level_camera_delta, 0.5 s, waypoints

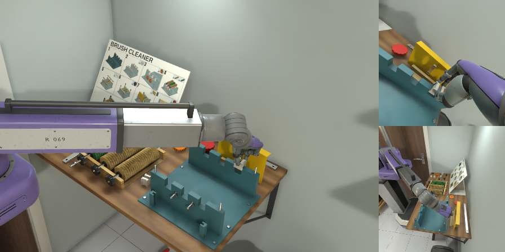R 204 828 965, -1 100 2, 60 -1 80, 16, tips 15 32 122, 24 62 123, 6 63 122, -8 29 64, -17 31 56. Base. Camera 955, 3 59 81, 100 -5 0

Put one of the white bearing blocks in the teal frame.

R500522499500500500485t501507498i499495499m500498499r500500499l500500501
